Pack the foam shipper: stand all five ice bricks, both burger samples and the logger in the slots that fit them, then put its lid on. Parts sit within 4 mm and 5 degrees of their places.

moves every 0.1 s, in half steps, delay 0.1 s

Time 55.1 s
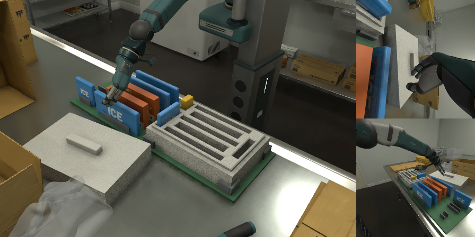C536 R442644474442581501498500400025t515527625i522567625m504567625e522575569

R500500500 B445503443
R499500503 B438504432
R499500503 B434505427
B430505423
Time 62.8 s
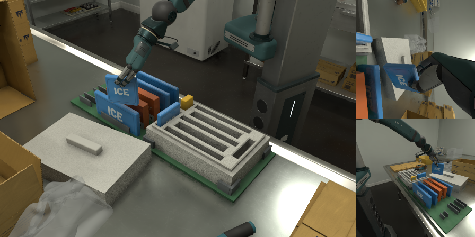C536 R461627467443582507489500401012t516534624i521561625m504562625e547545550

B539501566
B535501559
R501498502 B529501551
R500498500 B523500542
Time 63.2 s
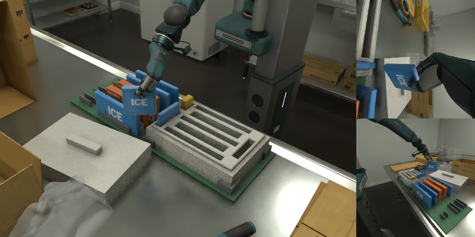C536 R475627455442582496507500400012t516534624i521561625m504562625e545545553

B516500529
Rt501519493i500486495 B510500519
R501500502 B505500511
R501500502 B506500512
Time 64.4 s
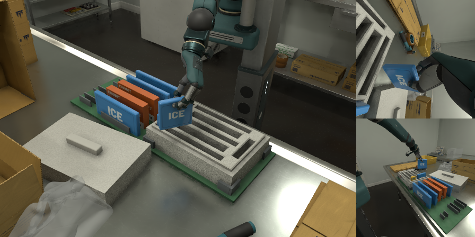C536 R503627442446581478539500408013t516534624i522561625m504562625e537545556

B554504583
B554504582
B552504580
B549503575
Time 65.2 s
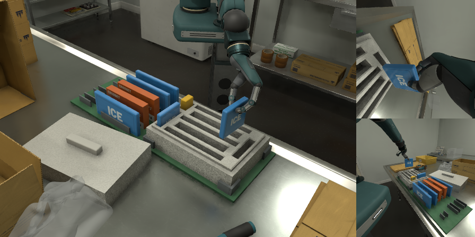C536 R543627439461582458574500432013t516534624i522561625m504562625e527545558

B519501530
R498498501t502520493i498486495m500492496 B512501517
R496500501
hold
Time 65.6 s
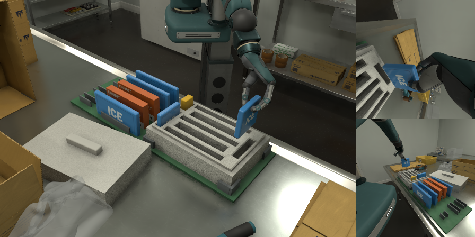C536 R550627440464582455579500438013t516534624i521561625m504561625e525545557

hold
hold
hold
R500506494491498499500
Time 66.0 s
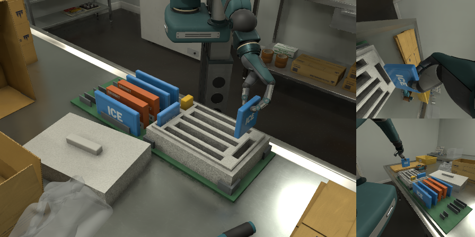C536 R549627440464581455578501438012t516534624i521561625m504561624e525545557

R500516487480498498500
R500534494476498497500
R498546507476498497500
R499544515480498498500
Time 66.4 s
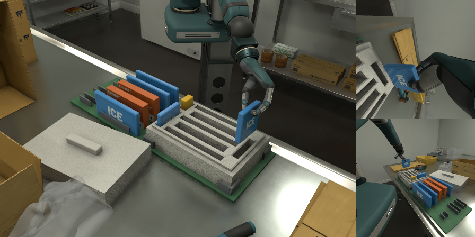C536 R550632438465576444579492439012t516534624i521561625m504561624e525547556

R498536513485498499500
R499526509491500499500
R499522504
R500514500
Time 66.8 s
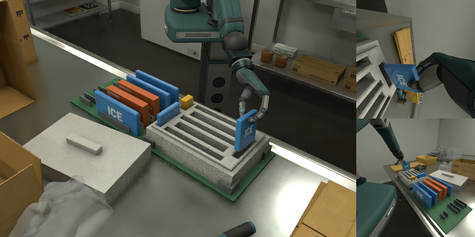C536 R550638440467571437579485441012t516534624i521561625m504561624e525548555

R498510501
R499506504
R499504509
R502506508
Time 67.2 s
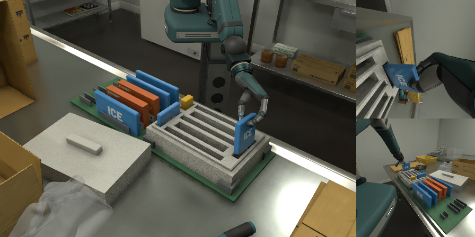C536 R549641440467571438579485441012t516534624i521561625m504561624e526549555

R504508507
hold
R501502504500500500500t501520493m501494498
hold
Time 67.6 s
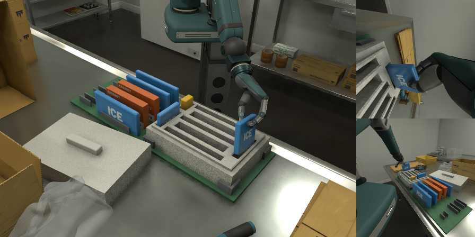C536 R550642441467571437579485441012t516534624i521561625m504561624e526549554

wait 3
R501498502
hold
hold
R503506495509500503500
R504516486518500505500
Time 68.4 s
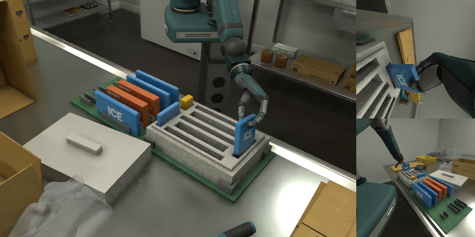C536 R550643441467572439580487441012t516534624i521561625m505561625e526550554

R503526482523502505500
R502530480524502503500
R500534481523504501500
R501534483519504500500
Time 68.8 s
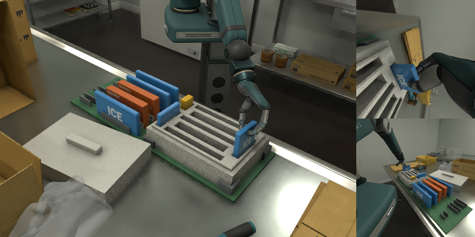C536 R550649437464580452579498438013t516534624i521561625m505561625e527557550

R499530492513502500500
R499522498
R500512500
hold
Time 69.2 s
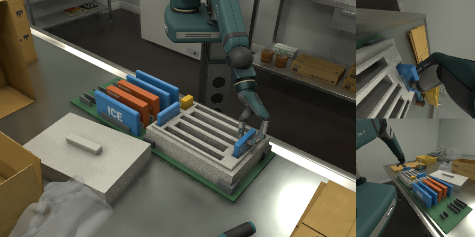C536 R550655436463582457578502438013t516534624i521561625m505561625e527563548

hold
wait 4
R498496501
hold
hold
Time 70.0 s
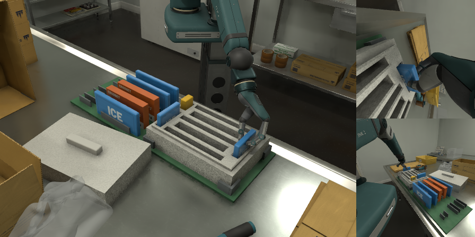C536 R550654436463582457578502438013t516534624i521561625m505561625e527562548

hold
R500500500t500510497i500493498m500497499
Rt500499500i500499500m500499500
Rt500498500i500502500m500502500
Rt500496500i500504500m500504500
Ri500504500m500505500
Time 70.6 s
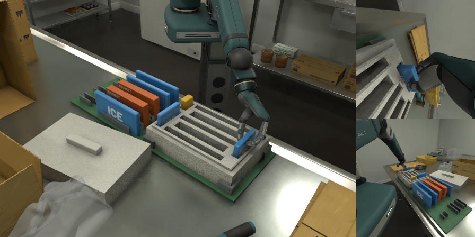C536 R550654436463582457578502438017t516531624i521563625m505563625e527563548

Rm500503500
Rt500498500
Rt500498500
R498490501
R500474500
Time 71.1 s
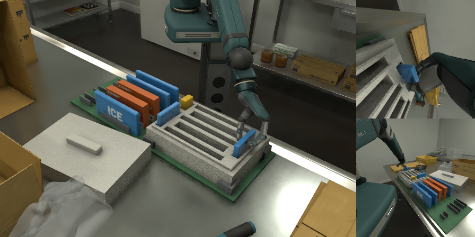C536 R550654436463582457578502438023t515528624i521566625m505566625e527562548

R489458499499502498500
R470450497501508497500
R443456493503514497500
R419476490506518494500
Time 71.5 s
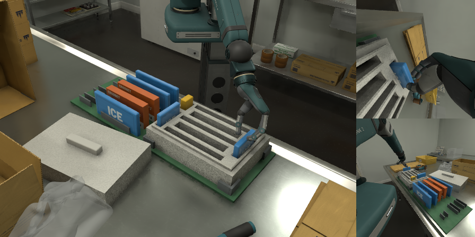C536 R546646436463583458576501435024t515527624i521566625m505566625e524557550

R406492488506522494500
R400498490506524492500
R399500494506524492500
R399500499506522494500
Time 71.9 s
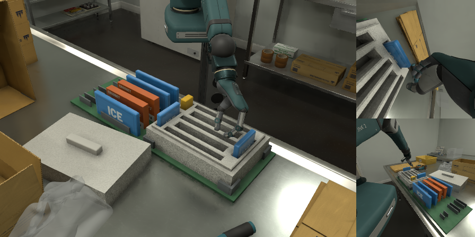C536 R527644434462587468565501424024t515527624i521566625m505566625e516556549

R405500499504520494500
R418500501504518494500
R442500502503514495500
R469498502
